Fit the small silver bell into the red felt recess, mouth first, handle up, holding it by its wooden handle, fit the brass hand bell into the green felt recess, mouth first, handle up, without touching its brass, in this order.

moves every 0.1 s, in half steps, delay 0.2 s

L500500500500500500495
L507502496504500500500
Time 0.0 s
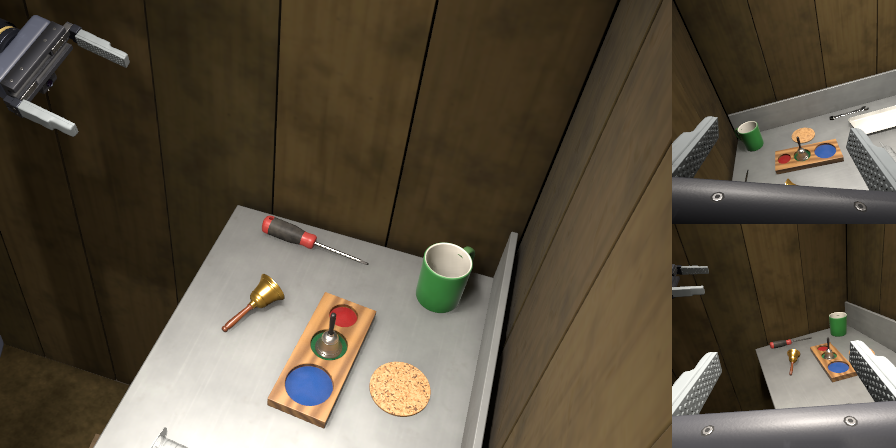C546 R424651324555507583583507444110e331598282 L437644438591515462459532414110e338602406

L518506492512500500490
L537514484523502501500
L555522476533504502491
L572530469544506501500
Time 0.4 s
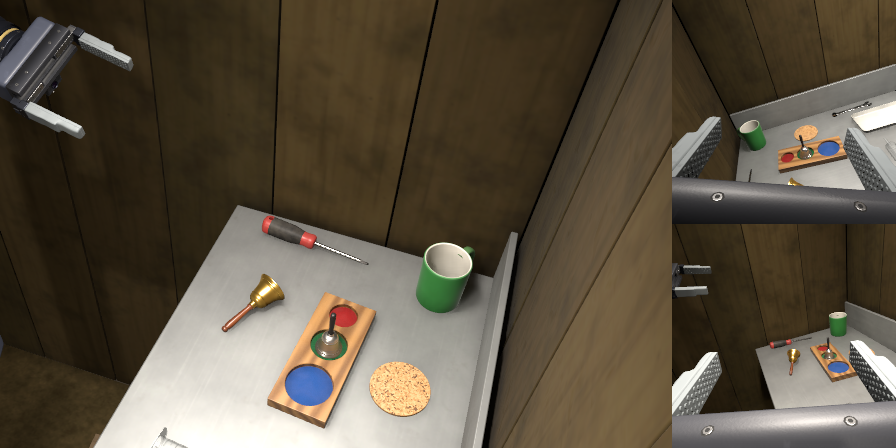C546 R424651324555507583583507444110e331598282 L440645436591518463459539418100e339601406

L582536466554508502495
L582538466558512502500
L578540468559514504495
L577542466559516504500
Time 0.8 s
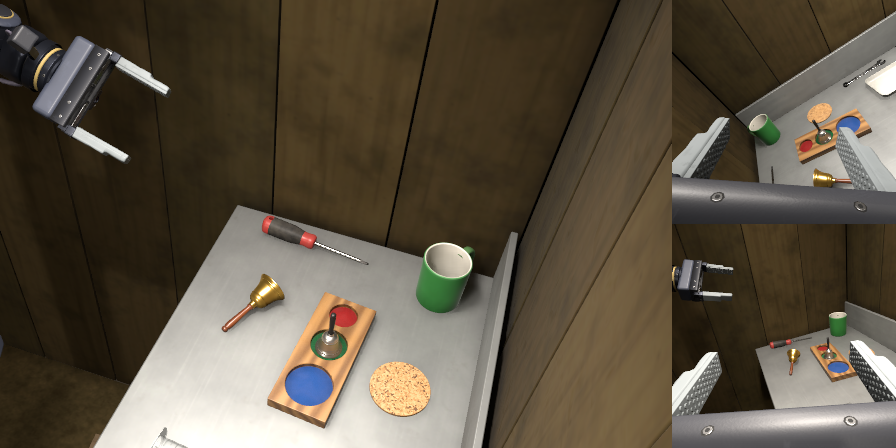C546 R424651324555507583583507444110e331598282 L456652429588532466453563438091e344600413

L575542467559518504495
L572542469558520505500
L568542474556522505495
L566542475555524508500
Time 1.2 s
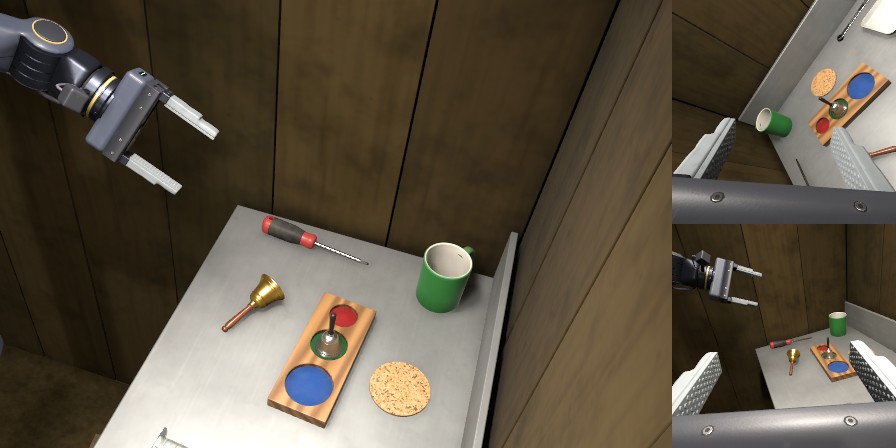C546 R424651324555507583583507444110e331598282 L472661423583548471445580475081e356597421

L564544476553526509495
L558540477548526508500
L550536479542524506500
L547534481539524508496
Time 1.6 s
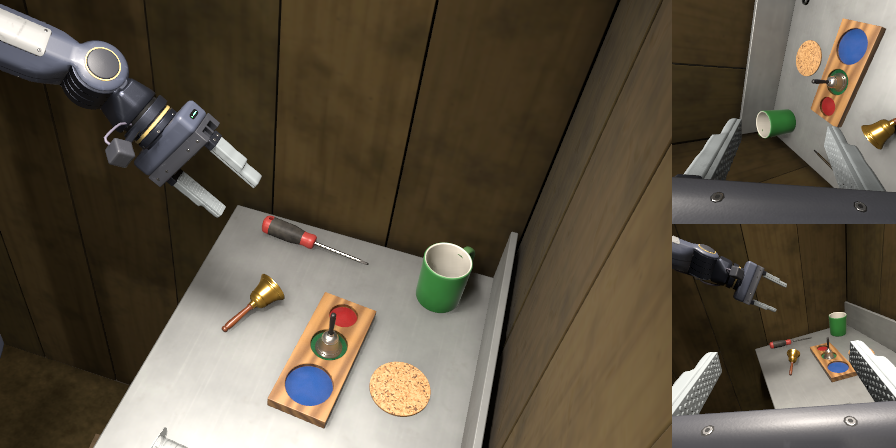C546 R424651324555507583583507444110e331598282 L485670417575562478440578516071e372596426

L543534483537524509500
L541534484537526509500
L544538485539528508495
L548544483541534512500
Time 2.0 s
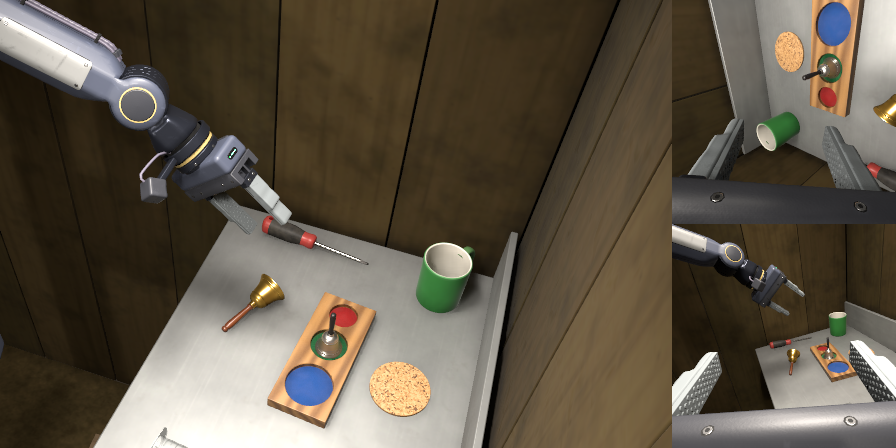C546 R424651324555507583583507444110e331598282 L495677414567572483441566546067e386599432

L549548482544538512495
L549550482543540515500
L546552484541540516495
L544556485539542517500
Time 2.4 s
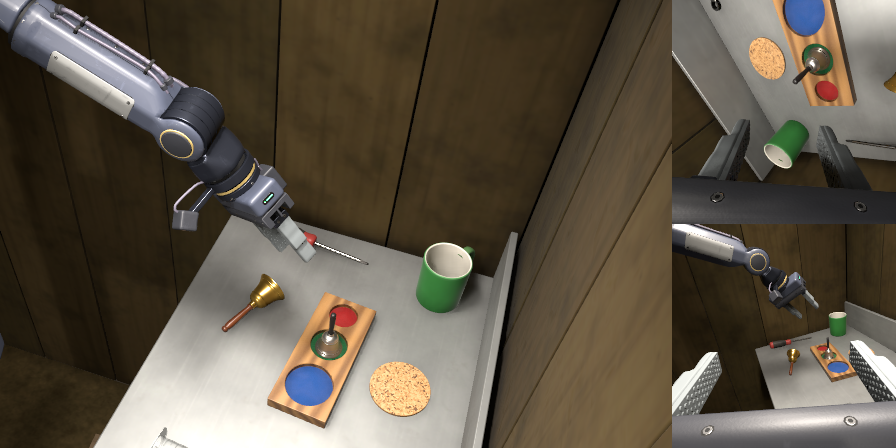C546 R424651324555507583583507444110e331598282 L505687410557582490452543576057e404605436

L539556487539542517500
L533556489535542517500
L526550493529538516500
L516544496521530513500
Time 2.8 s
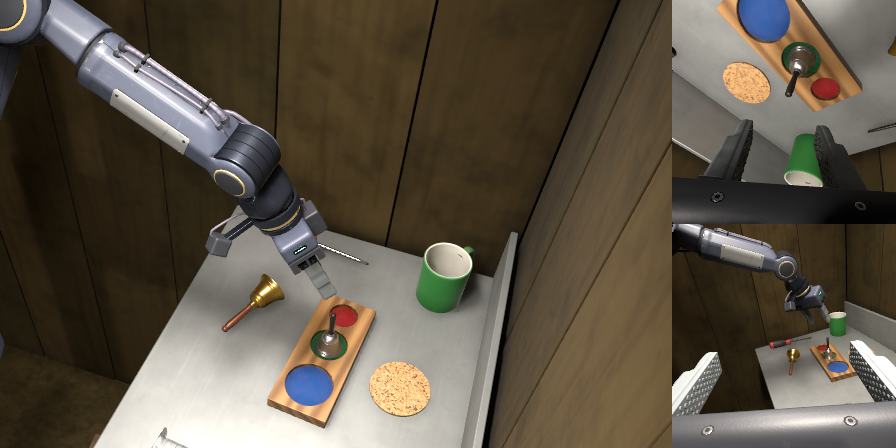C546 R424651324555507583583507444110e331598282 L514699407543590498474515596052e422614435

L511536499516522512500
L504524500511516508500
L502514499506510503500
hold
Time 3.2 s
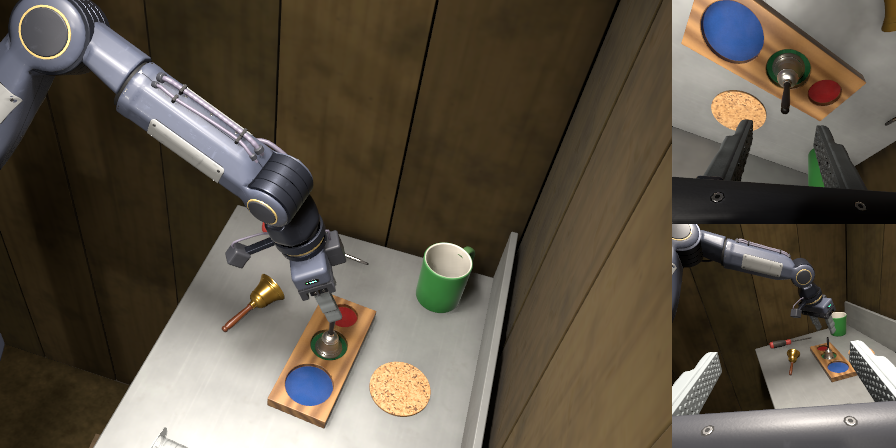C546 R424651324555507583583507444110e331598282 L517707406535594502491501600052e430621434

hold
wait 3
L496498500
hold
hold
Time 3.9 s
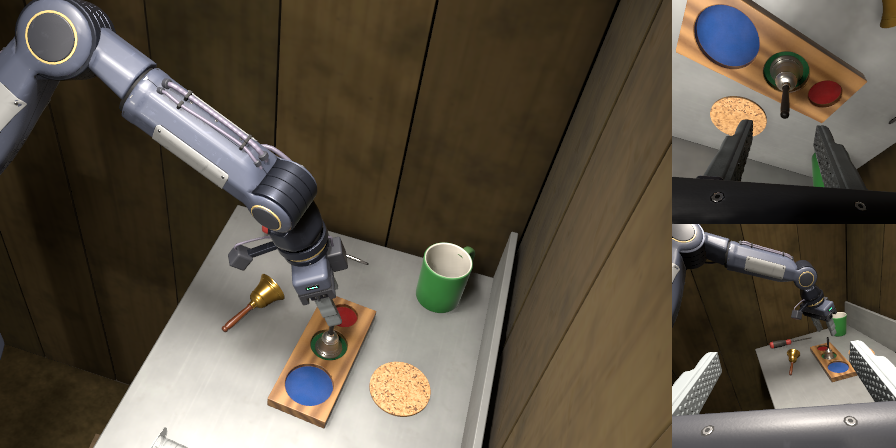C546 R424651324555507583583507444110e331598282 L517708406535594503493500600052e430621433

hold
L500514500500500500492
L503532501500500500484
L505544502
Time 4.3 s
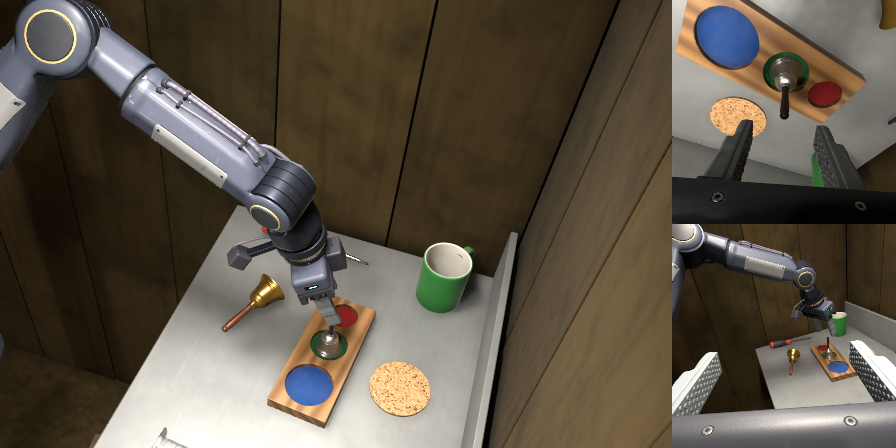C546 R424651324555507583583507444110e331598282 L517709407535594503493500600052e431621433

L507544501500500500478
L504538500
L502530499
L502520499
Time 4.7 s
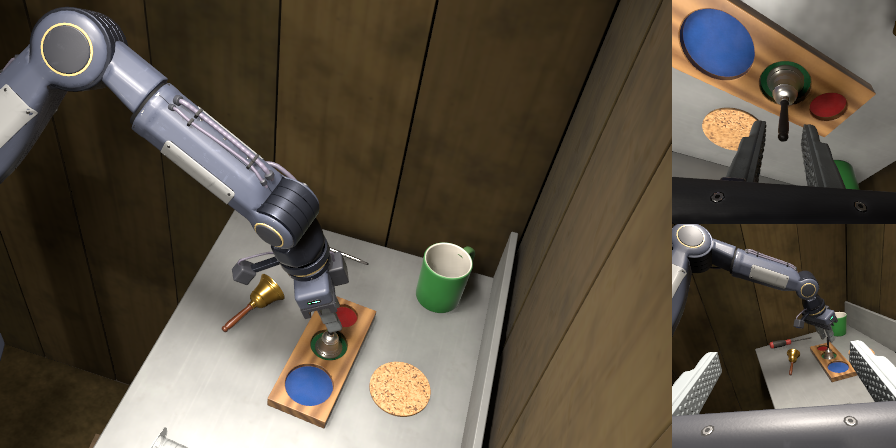C546 R424651324555507583583507444110e331598282 L518718407535594503493500600030e435625433

L500512500
L498506501
hold
hold
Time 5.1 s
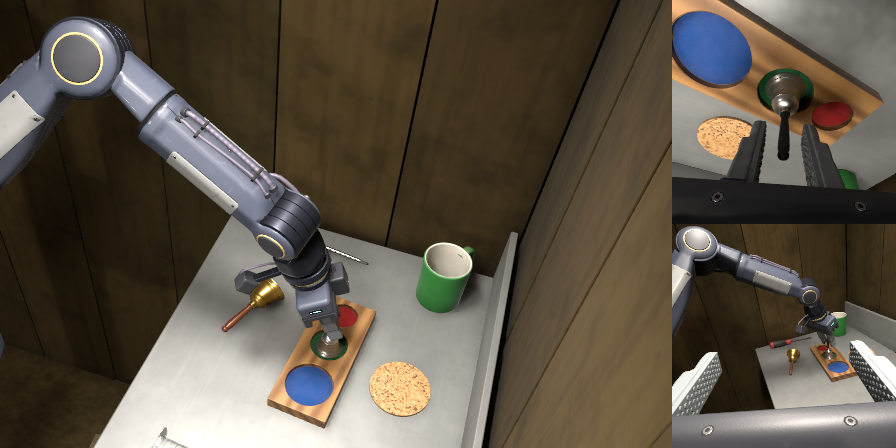C546 R424651324555507583583507444110e331598282 L519721407535594503493500600030e436627432

L500498500500500500470
hold
hold
hold
hold
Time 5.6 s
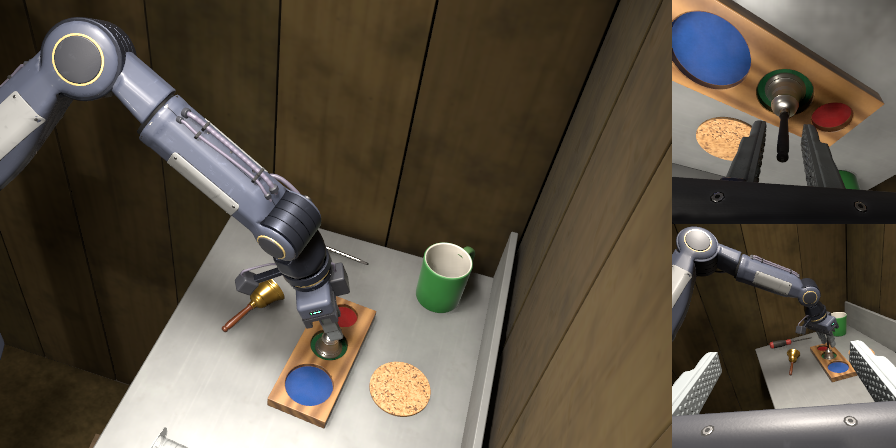C546 R424651324555507583583507444110e331598282 L519721407535594503493500600023e436627432

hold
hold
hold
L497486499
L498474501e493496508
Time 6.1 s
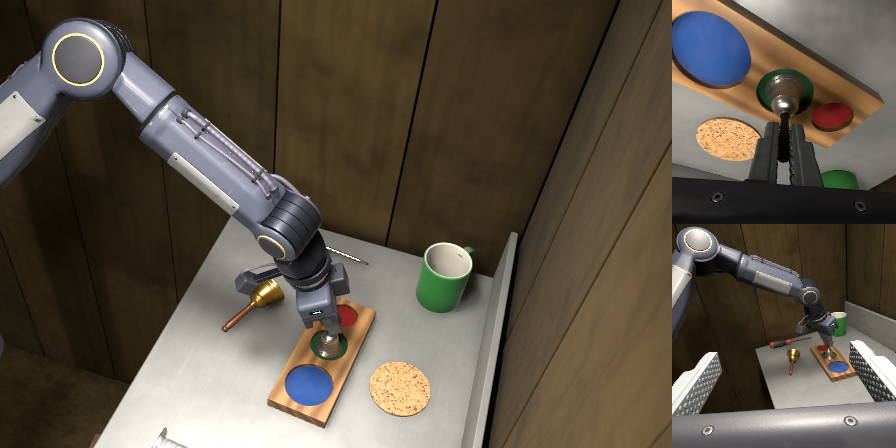C546 R424651324555507583583507444110e331598282 L519721407535594503493500600008e436627432

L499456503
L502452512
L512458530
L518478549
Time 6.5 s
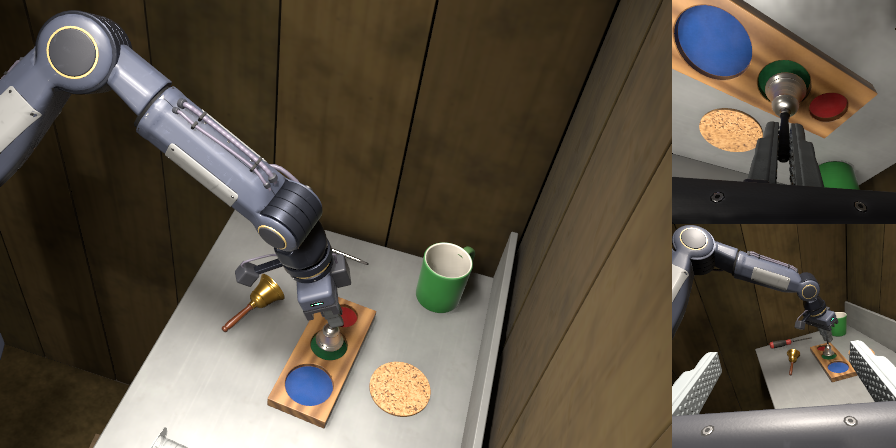C546 R424651324555507583583507444110e331598282 L519714408535594503493500600009e434625434

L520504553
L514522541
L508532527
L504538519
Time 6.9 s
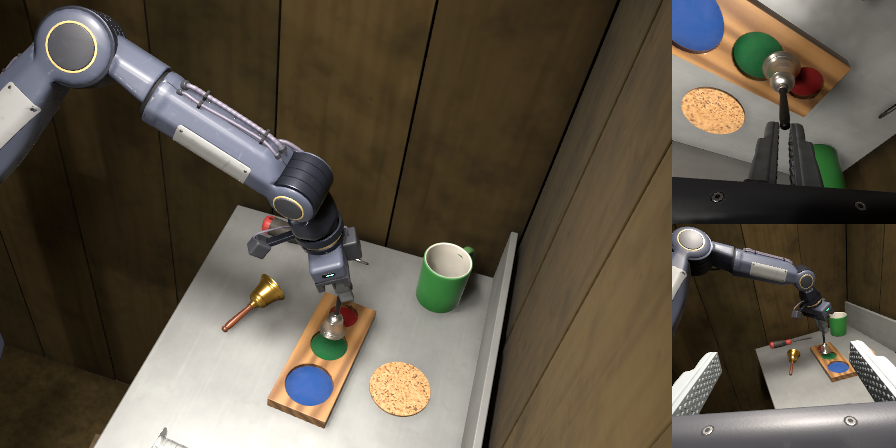C546 R424651324555507583583507444110e331598282 L523712417536593502493500600008e434627437

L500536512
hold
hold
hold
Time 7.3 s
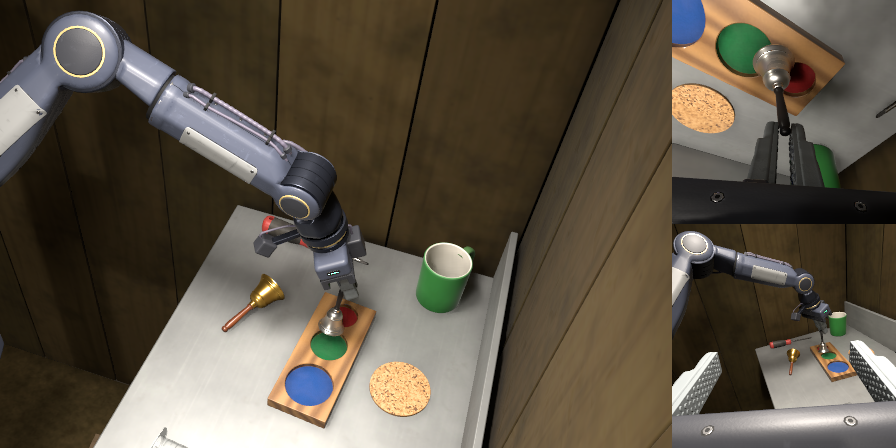C546 R424651323555507583583507444110e331598282 L525715419536593502493501600008e435629438

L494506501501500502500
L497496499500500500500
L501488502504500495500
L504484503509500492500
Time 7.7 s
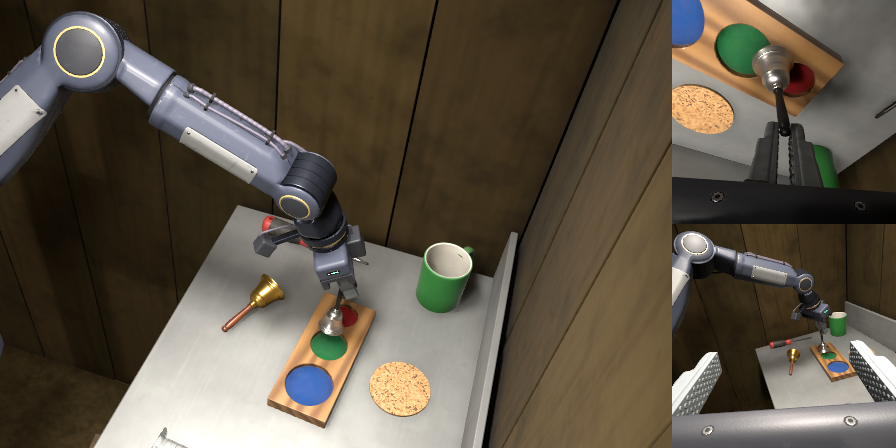C546 R424651324555507583583507444110e331598282 L525715419536593502493501600008e435629438

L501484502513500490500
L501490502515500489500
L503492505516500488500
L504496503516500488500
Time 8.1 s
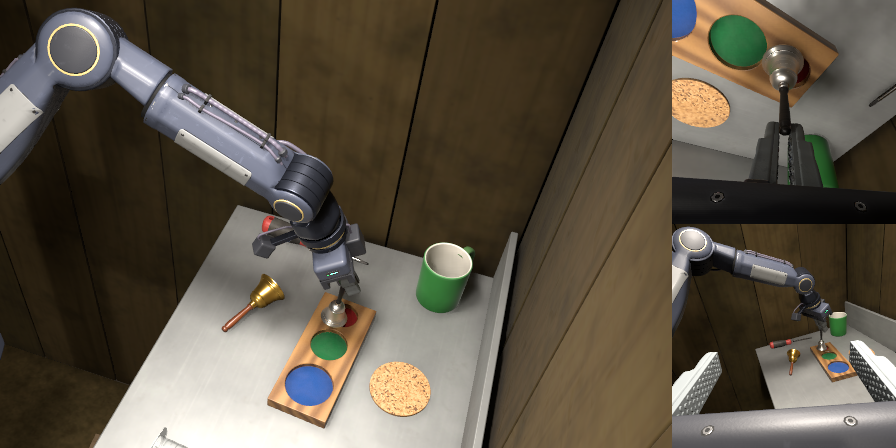C546 R424651324555507583583507444110e331598282 L526712420541591510493493599008e434625435

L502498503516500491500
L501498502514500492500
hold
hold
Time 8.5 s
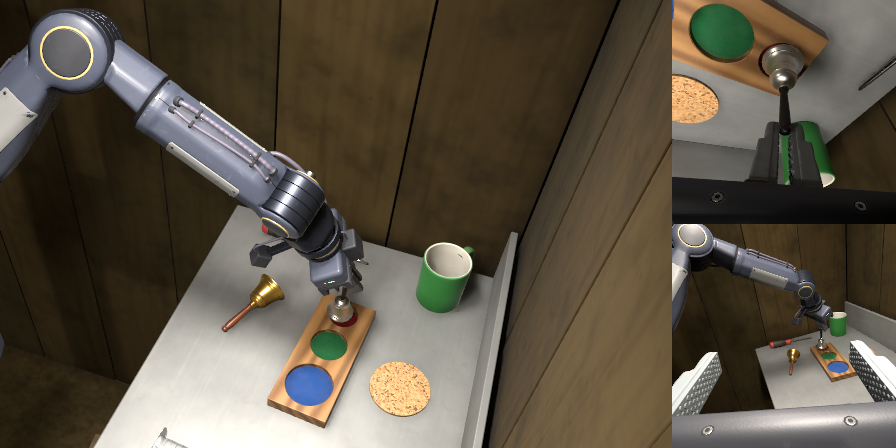C546 R424651324555507583583507444110e331598282 L527712420547586519492482598008e434623430

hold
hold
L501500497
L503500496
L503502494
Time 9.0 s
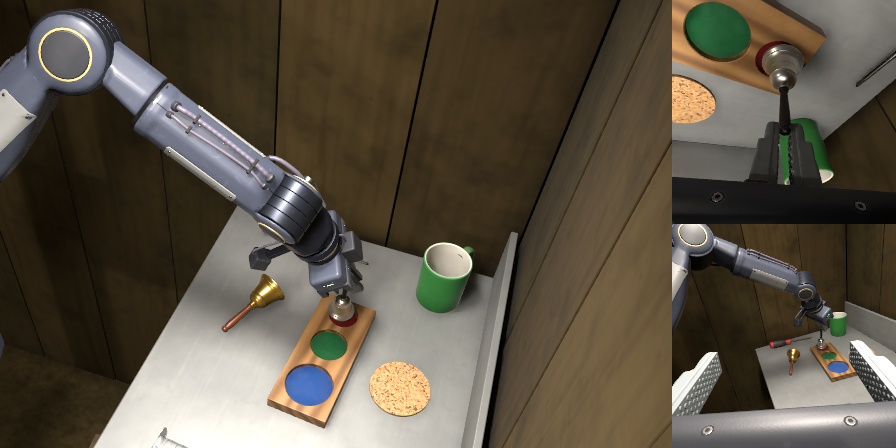C546 R424651324555507583583507444110e331598282 L527712420548585520492482598008e434623430

L503504496
L499508498
L497508499
L497508499
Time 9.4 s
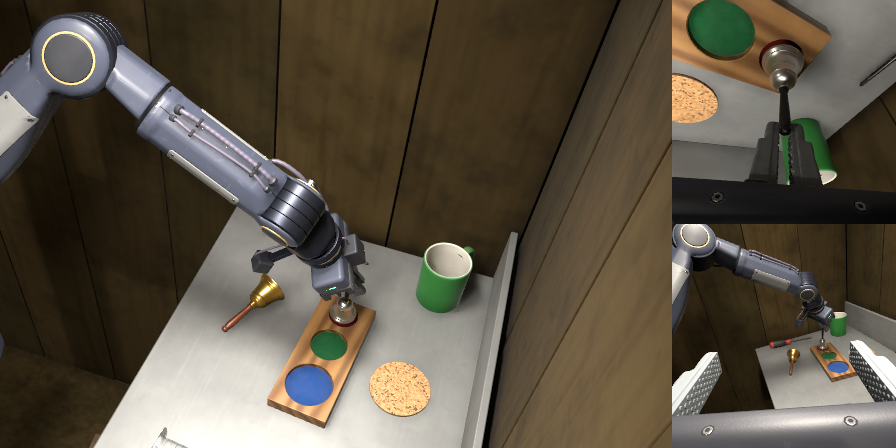C546 R424651324555507583583507444110e331598282 L528713419548586520492482598008e435624429

L497508499
L497506504496500500500
L498502505492500498500
L498500508489500497500
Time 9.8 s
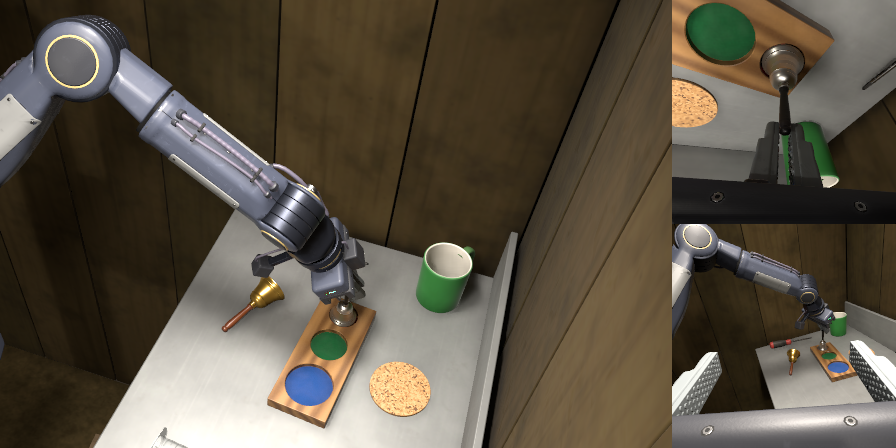C546 R424651324555507583583507444110e331598282 L528715419548586520492482598008e436625430

L497500506488500500500
L497500506488500500500
L499500507490500499500
L497502504
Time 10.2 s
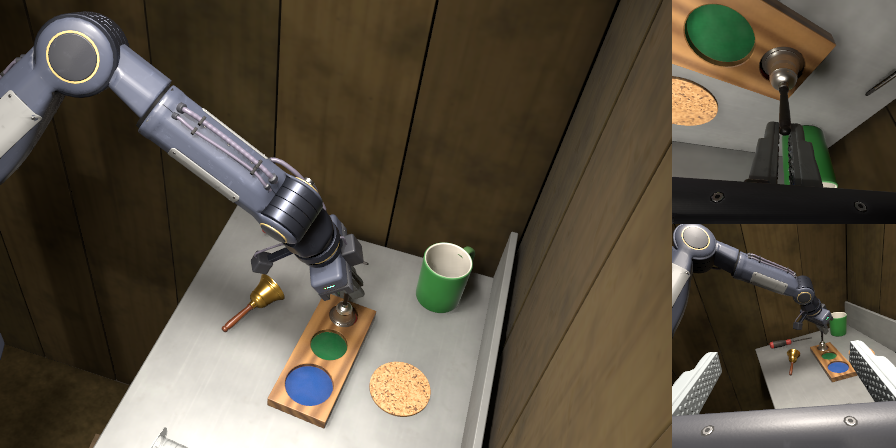C546 R424651324555507583583507444110e331598282 L527716421548587513492489599008e434625433

L498502501498500501500
hold
hold
L497500499500500500528
